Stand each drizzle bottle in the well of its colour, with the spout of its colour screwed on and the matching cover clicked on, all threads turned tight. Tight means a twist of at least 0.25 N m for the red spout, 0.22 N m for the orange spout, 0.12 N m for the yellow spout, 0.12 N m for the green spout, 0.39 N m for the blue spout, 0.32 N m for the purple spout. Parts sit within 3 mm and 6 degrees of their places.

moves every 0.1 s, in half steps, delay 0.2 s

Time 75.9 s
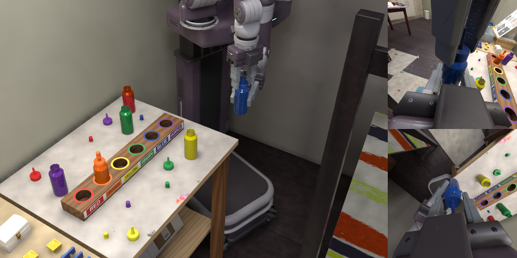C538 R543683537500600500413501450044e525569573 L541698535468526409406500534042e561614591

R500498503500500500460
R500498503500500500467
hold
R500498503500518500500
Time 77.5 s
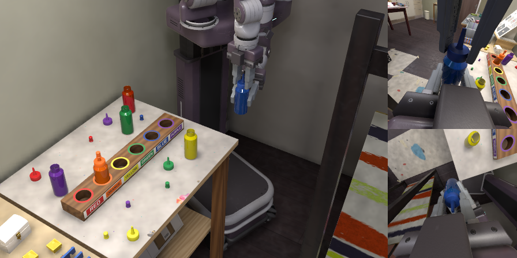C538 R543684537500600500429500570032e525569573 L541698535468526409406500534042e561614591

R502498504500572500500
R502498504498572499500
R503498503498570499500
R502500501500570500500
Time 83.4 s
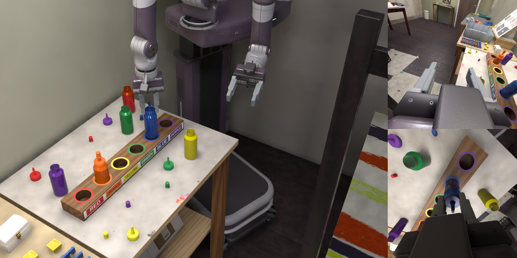C538 R470715545501600499598500519032e479590559 L541698535467526409406500534068e562613591

hold
hold
R502508501
R500518500
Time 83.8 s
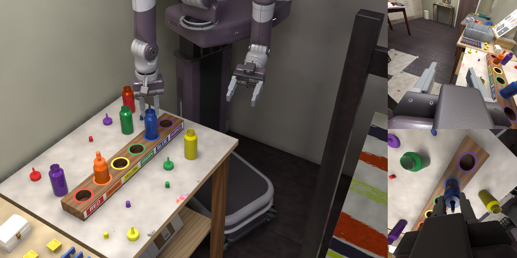C538 R470717545501600499598500519032e478591559 L541698535467526409406500534068e562613591

R499524502
R500524503
R503518503
R502512501
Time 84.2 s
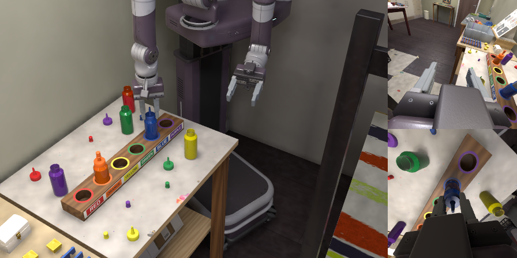C538 R470721545501600500598500519032e477596557 L541698535467526409406500534068e562613591

R500506503
R500502503499500502515
hold
hold
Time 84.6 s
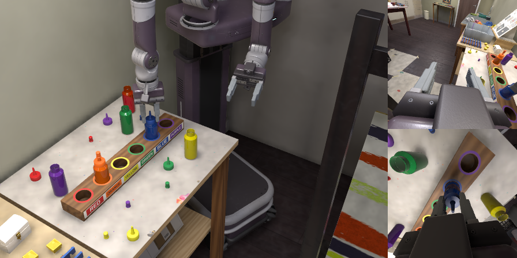C538 R470724545501600499598500519032e477598556 L541698535467526409406500534068e562613591

hold
hold
R502488501
R502476501
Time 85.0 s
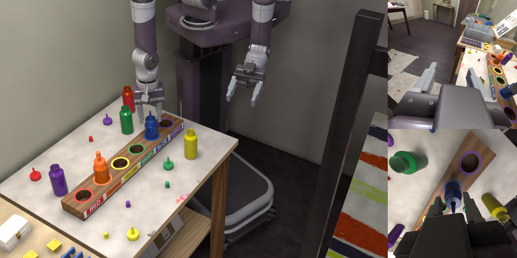C538 R470724545500600499598500519047e476598556 L541698535467526409406500534068e562613591

R500460503
R498444499500498500513
R482436484499486502500
R462440468497468503500
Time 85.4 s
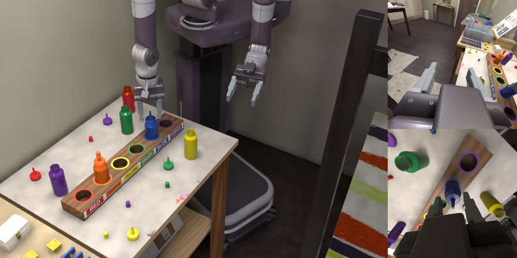C538 R470719545500600499598500519047e477594557 L541698535467526409406500534068e562613591

R436466446496442505500
R416496429495418509500
R409512422494408513500
R408516419496404515500
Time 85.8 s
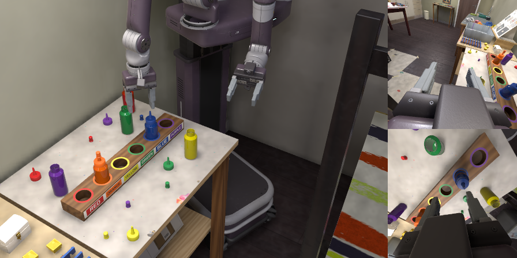C538 R462708538498600496590503543060e478586561 L542698535467526409406500534068e562613591

R410516421497404519500
R411516422499404520500
R413516423500404521500
R410516424502404523500
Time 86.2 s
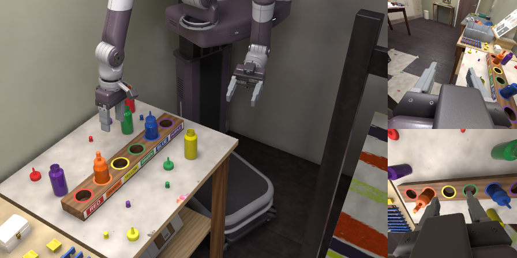C538 R439712517492599490530512595060e468599553 L541698535467526409406500534068e562613591

R407518421503404524500
R410518421503408524500
R417516427503422524500
R424514435503438521500
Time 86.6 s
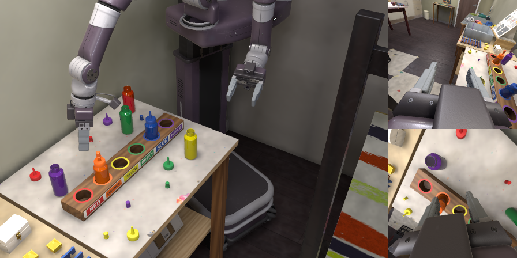C538 R422715502487598485465510593060e462610549 L541698535467526409406500534068e562613591

R448508456502464513500
R474504478
R491500492497498503500
hold
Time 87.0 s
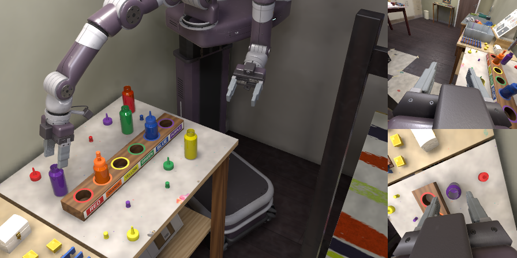C538 R406718488482597481427500568060e457629545 L541698535467526409406500534068e562613591

hold
hold
R502514504
R500532506
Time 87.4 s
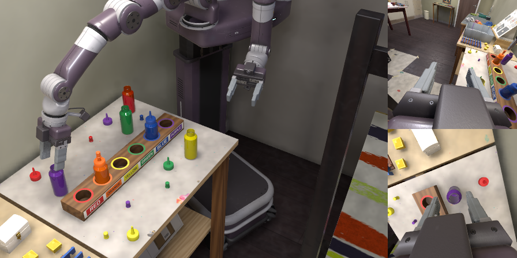C538 R405718486481596480426500567060e457631545 L541698535467526409406500534068e562613591

R500540506
R503544505
R503540505
R503530503
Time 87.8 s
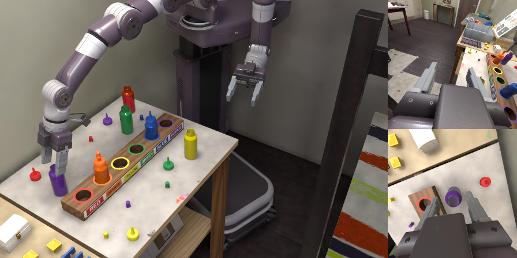C538 R405726487482596480426500567060e456639545 L541698535467526409406500534068e562613591

R502516501
R502506504500500500476
hold
hold
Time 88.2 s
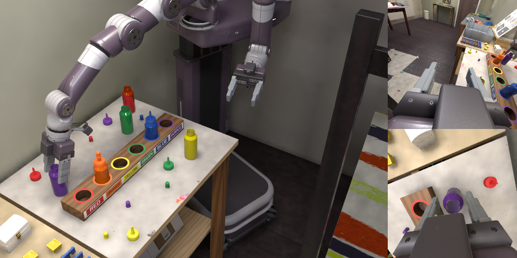C538 R405732487482596480426500567060e457645545 L541698535467526409406500534068e562613591

hold
R502494501
R503486503499500502494
R505474504
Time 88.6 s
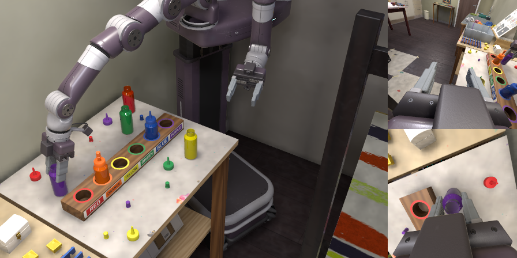C538 R405732487482596480426500567041e457645545 L541698535467526409406500534068e562613591

R515452513501504498500
R530434526501510496500
R556438548501522493500
R582452567502536488500
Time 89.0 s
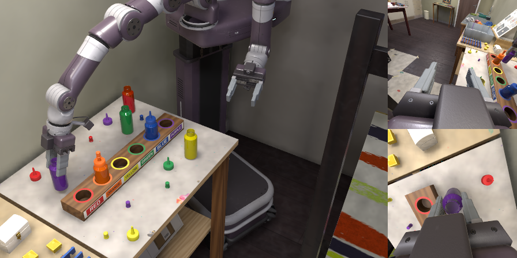C538 R407725488481596480428500569041e457636545 L541698535467526409406500534068e562613591

R593464576502546486500
R594472577503550484500
R594476577504554485500
R594478575505552488500
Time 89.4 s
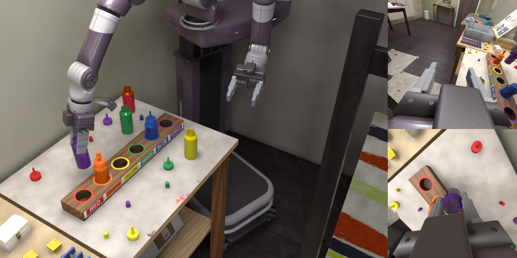C538 R426715505484598486455505589041e465607550 L541698535467526409406500534068e562613591

R598476570506550490500
R602476566506548490500
R603476558506544492500
R606474551507542495500
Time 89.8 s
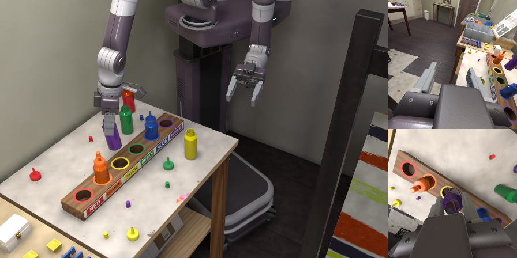C538 R447710520487599495492504600041e476594554 L541698535467526409406500534068e562613591

R613474541508538496500
R613474531507532498500
R614474521507526498500
R614474511506522500500
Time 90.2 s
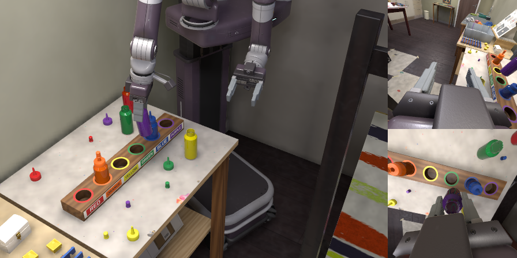C538 R471704529488599503520500598041e490586558 L541698535467526409406500534068e562613591

R613476499506520502500
R611476492507518504500
R612476485506516505500
R612476480504516508500
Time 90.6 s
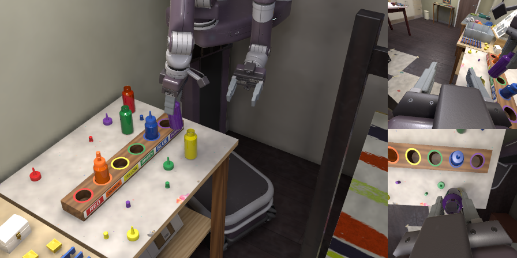C538 R492700529486599508533497594041e502583559 L541698535467526409406500534068e562613591

R612476477502516510500
R613476478501516511500
R612474482499510510500
R607476494499500507500
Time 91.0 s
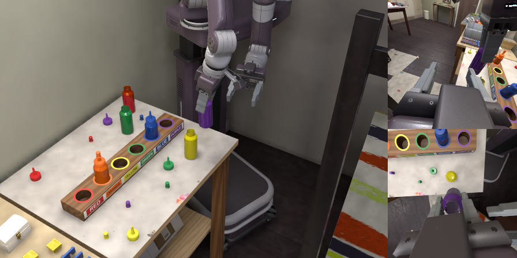C538 R520694524479597513546498589041e522583557 L541698535467526409406500534068e562613591

R583484523499492504500
R556492548499486502500
R535496558498484499500
R523496559501486498500
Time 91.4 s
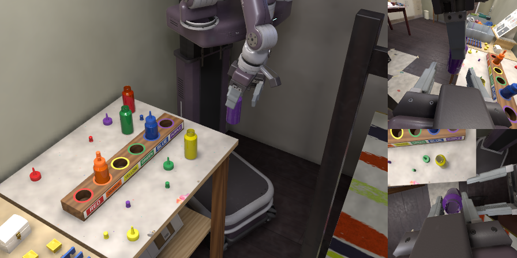C538 R537691527474596511543501590041e531583559 L542698535467526409406500534068e562613591

R516498545501488498500
R511500528501492498500
R505500515
hold
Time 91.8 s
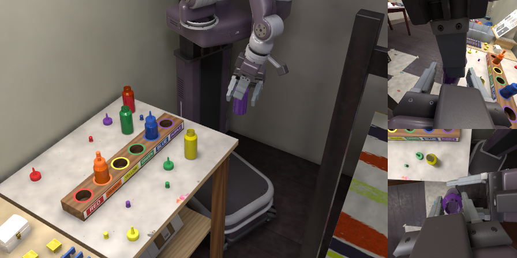C538 R542691537474596508533501594041e534580566 L541698535467526409406500534068e562613591

hold
hold
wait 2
R502498504
hold
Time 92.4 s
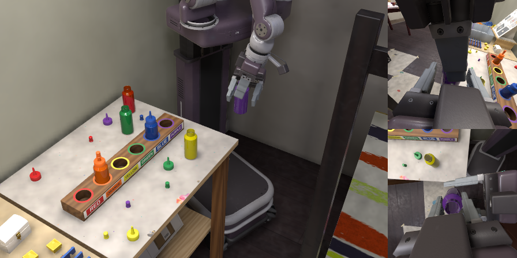C538 R542691538474596509533500595041e534580567 L541698535467526409406500534068e562613591

hold
L500498503500500500467
hold
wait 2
R500498503500500500516
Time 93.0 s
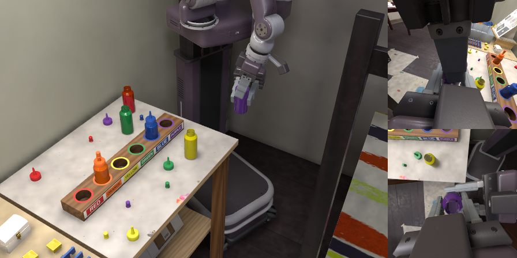C538 R542691538474596509532500595041e534580567 L541698535467526409406500534041e562613591

L500498503500500500492
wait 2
R500496503
R500488503
R500478503
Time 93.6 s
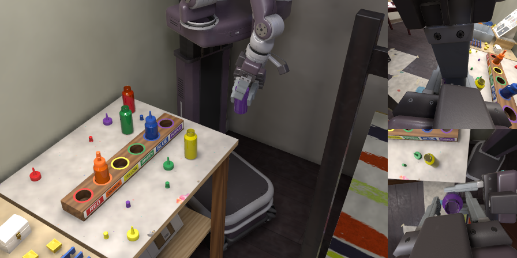C538 R542691538474596509532500595057e534580567 L541698535467526409406500534041e562613591

R500460503
R499446504499500502493
R485446508500502500500
R468456512503504500500
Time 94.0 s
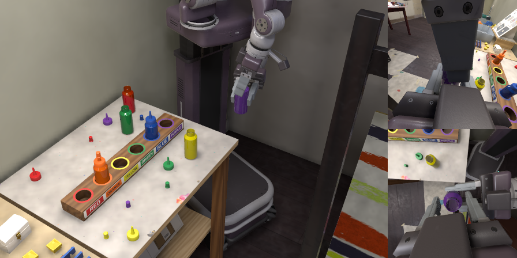C538 R542686538474596509532500595057e532577570 L541698535467526409406500534041e562613591

R440486525505502497500
R413518534508494494500 L500498503
R402534538509486489500
R403538541509482487500
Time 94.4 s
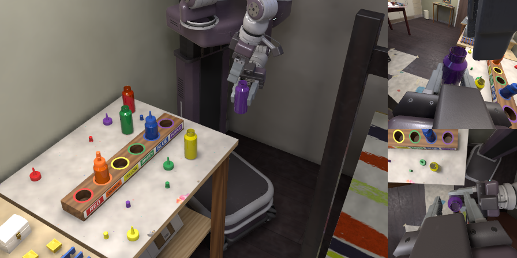C538 R535678541476596511534498594050e525571575 L541698535467526409406500534041e562613591

R403540541507482485500
R404540539506484487500
R405538537503486487500
R405538537500488487500
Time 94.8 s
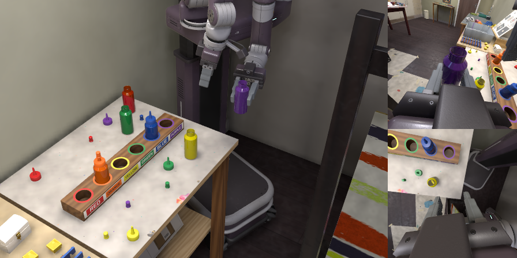C538 R513686548485598515522489597050e515571576 L541698535467526409406500534041e562613591

R404538539499490489500
R404538536498490490500
R402540535496488492500
R403538533495486493500
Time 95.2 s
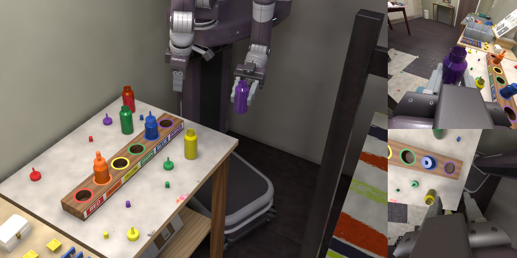C538 R491695555495599515512486598050e501574573 L541698535467526409406500534041e562613591

R402538532492482494500
R402538532493478496500
R401538534493472499500
R399538532493468499500
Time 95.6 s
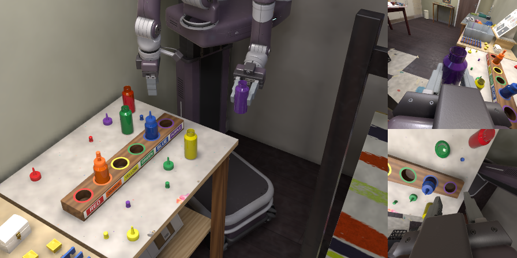C538 R467706563502599510498490599050e476583572 L541698535467526409406500534041e562613591

R396540533492466501500
R399542532492462501500
R405552532493458502500e417554527 Le500500503
R414562527493458505500
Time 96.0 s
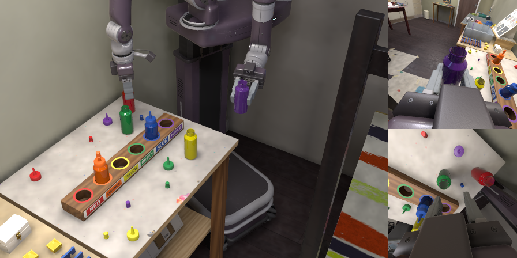C538 R447713569502600505477496597050e462589576 L541698535467526409406500534041e562613591

R436574519496466505500
R461580514497476503500
R481560507499486504500
R493534505
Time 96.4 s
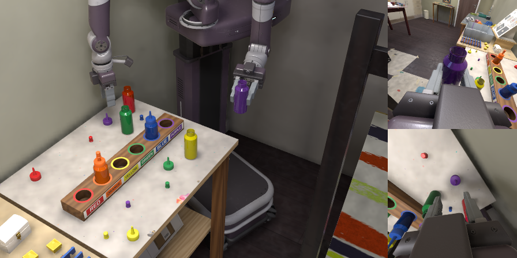C538 R429727575501600501450500587050e446603581 L541698535467526409406500534041e562613591

hold
R502502501
hold
hold
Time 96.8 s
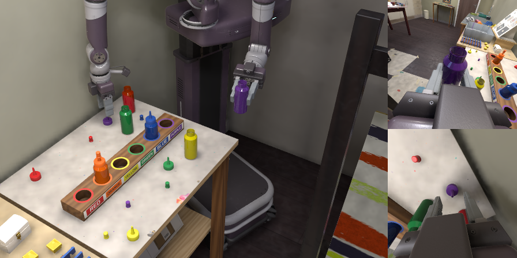C538 R426736576500600500445500584050e442611582 L541698535467526409406500534041e562613591

hold
hold
R501498498
hold
R501498498
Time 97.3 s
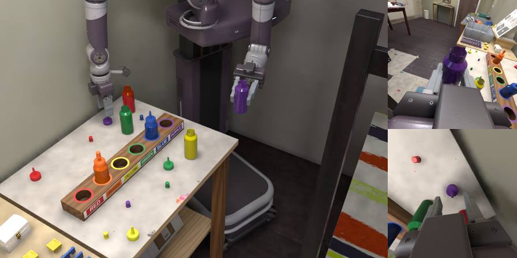C538 R426736576499600500445499584050e442611582 L541698535467526409406500534041e562613591

hold
hold
hold
R502512501498500499500
R503528503
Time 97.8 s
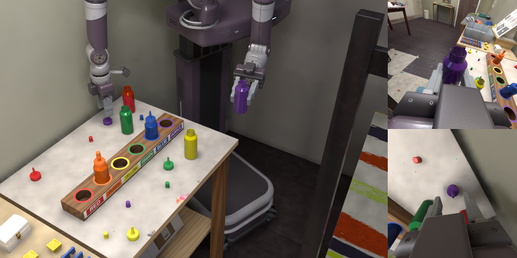C538 R426736575499600500445499584050e442611581 L541698535467526409406500534041e562613591

R505538504
R503540503
R502534501
R502526501
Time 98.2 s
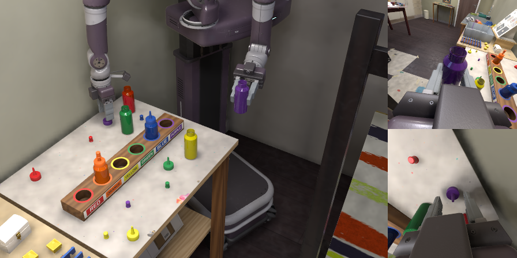C538 R426742575500600500445500584050e441617581 L541698535467526409406500534041e562613591

R502514501
R503506503500500500460
R502500501500500500460
R502498501500500500460
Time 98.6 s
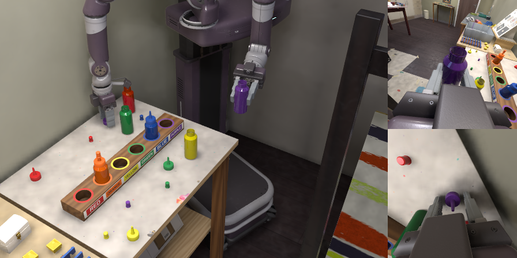C538 R426748576500600500445500584050e440623581 L541698535467526409406500534041e562613591

R503498500500500500490
R503496500500500500490
R502488501500500500490
R502476501
